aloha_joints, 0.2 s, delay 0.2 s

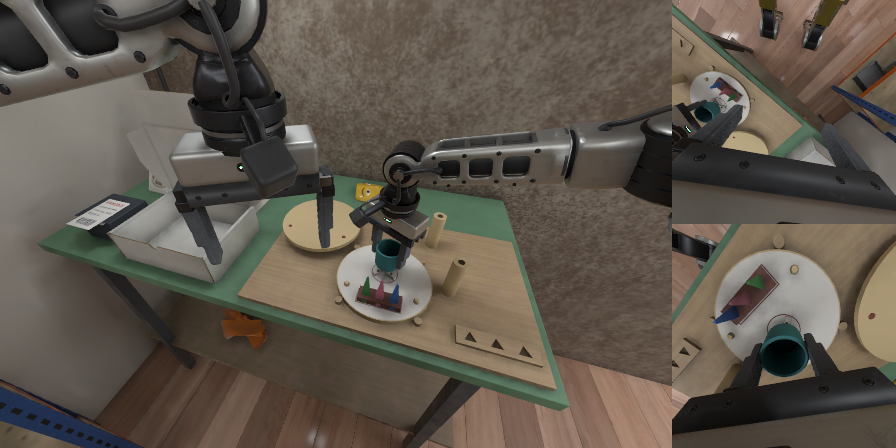R joints 96 43 -110 96 -87 74 -68, 466 -205 85, 0 0 -100, 86 51 0, 55. L joints 105 17 -79 106 -72 100 -89, 341 10 282, 0 0 -100, 0 100 0, 110. Torso joints 400. Base. Camera 123 -18 483, 75 -16 -64, -21 -98 0
[1.838, 0.305, -1.387, 1.846, -1.249, 1.747, -1.548, 1.00, 1.683, 0.752, -1.919, 1.683, -1.521, 1.290, -1.191, 0.50, 0.400, 0.000, 0.000, 0.000]

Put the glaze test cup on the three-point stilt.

[1.838, 0.305, -1.388, 1.846, -1.249, 1.747, -1.548, 1.00, 1.671, 0.746, -1.923, 1.679, -1.530, 1.280, -1.187, 0.41, 0.400, 0.000, 0.000, 0.000]
